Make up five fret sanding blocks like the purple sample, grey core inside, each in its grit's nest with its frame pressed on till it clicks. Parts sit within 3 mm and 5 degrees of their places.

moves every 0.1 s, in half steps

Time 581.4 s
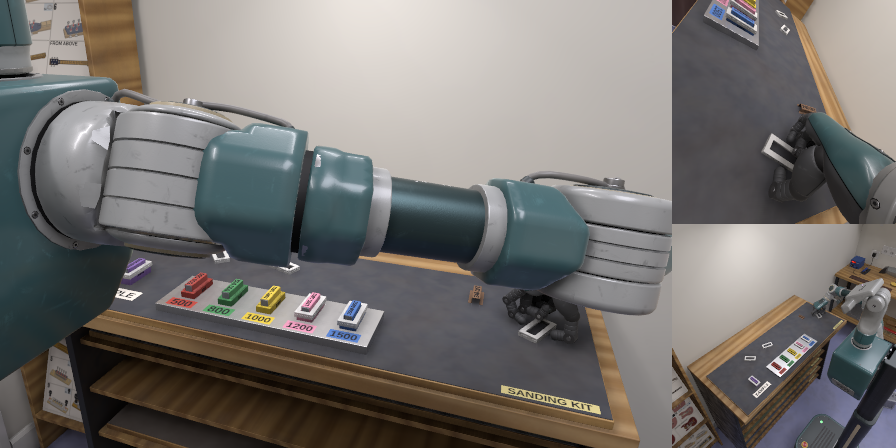C521 R585611419500600501432500574026t516518607i516575607m507543574r490540566l479539560e556539343

Rt500503500i500497500
Rt501505500i501495500
hold
Ri500495501
Ri500495501
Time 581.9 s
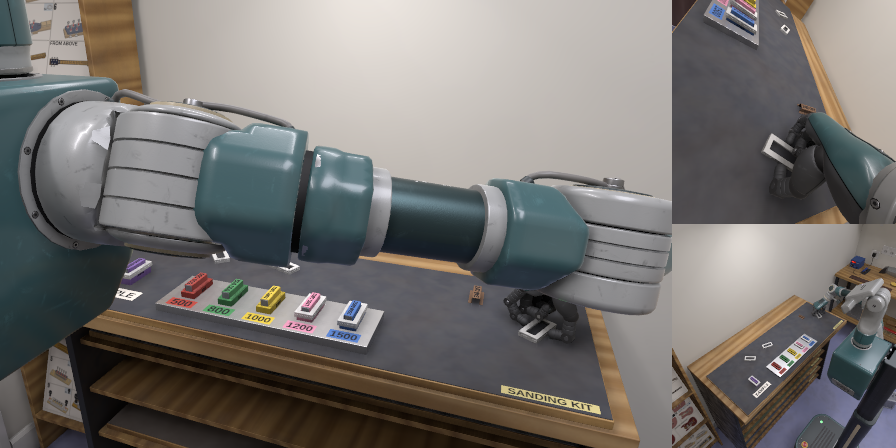C521 R585611419500600500432500574020t517523607i517571607m507543574r490540566l479539560e556539343

Rt500501500i500495500
Rt500503500i501495500
Rt500501500i500499500
Rt500501499i501498499m500500499r500500499l500500499
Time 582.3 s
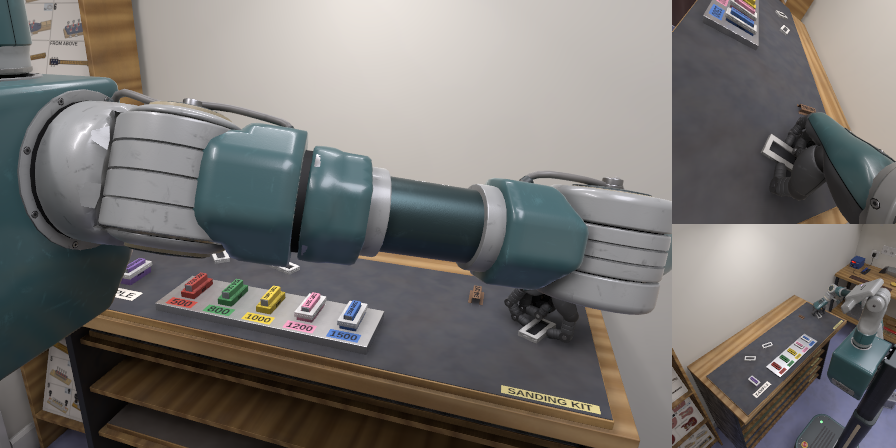C521 R585611419500600501432500574017t517524607i517567608m507543574r490540566l479539560e556539343

Rt500502498i501496498m500500497r500500497l501500497
hold
Rt500503499i500495499m500500497r500500497
Rm500500497r500500497l501500497
